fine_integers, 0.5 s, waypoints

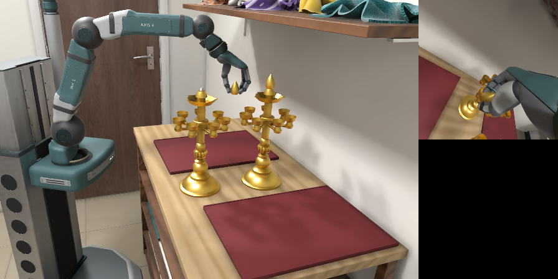R 613 163 321, 1 0 -100, 97 26 1, 21, tips 15 29 124, 21 64 125, 4 65 125. Base. Camera 743 -1002 619, -17 91 -39, 98 19 3
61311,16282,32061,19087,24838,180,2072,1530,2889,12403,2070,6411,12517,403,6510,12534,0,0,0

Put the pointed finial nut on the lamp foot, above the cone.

60731,6212,38714,21187,23112,117,587,1557,4254,12015,2023,5635,12308,452,5833,12260,2,0,1
